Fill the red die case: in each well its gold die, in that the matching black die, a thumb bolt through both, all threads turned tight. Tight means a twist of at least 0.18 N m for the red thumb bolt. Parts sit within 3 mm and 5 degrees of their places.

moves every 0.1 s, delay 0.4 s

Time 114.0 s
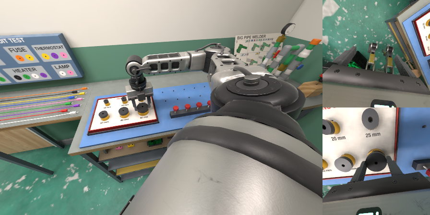C546 R480602348500600500595500531057e551542350 L418544254500600500560500580110e397506187 E447546

R500501500500499500514
hold
R500500500
hold
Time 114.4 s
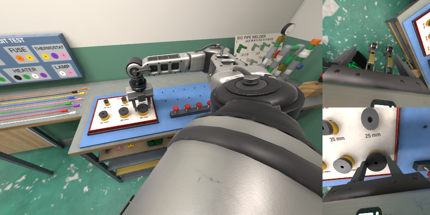C546 R480602348500600500595500531057e551542350 L418544254500600500560500580110e397506187 E447546

R501495500
R501486500
R508480499500501500500
R520479498
R532483497500501500500
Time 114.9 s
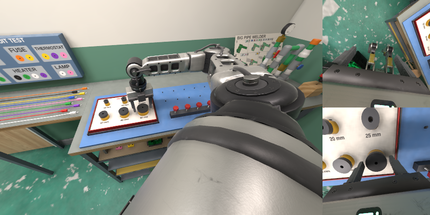C546 R480602348500600500595500532071e551542350 L418544254500600500560500580110e397506187 E447546

R540488497
R545494496500501500500
R546497496
R544498496
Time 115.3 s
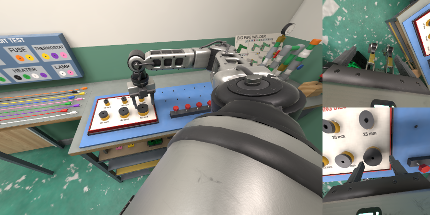C546 R486594347500600500595500531071e560538348 L418544254500600500560500580110e397506187 E447546

R540498496500501500500
R534499497
R526499498499501499500
R519500498
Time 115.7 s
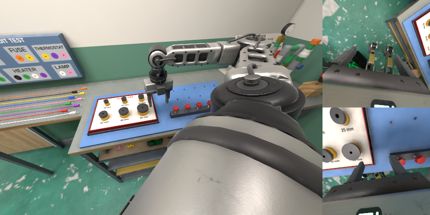C546 R505592346500600500595500530071e579531337 L418544254500600500560500580110e397506187 E447546

R512500499500501500500
R507500500
hold
hold
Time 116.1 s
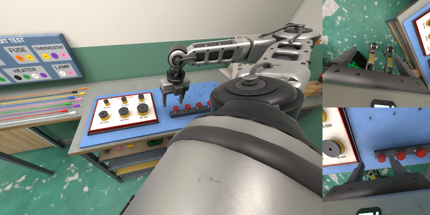C546 R519591344500600500596500528071e589525328 L418544254500600500560500580110e397506187 E447546

hold
hold
hold
R500505499500504500500
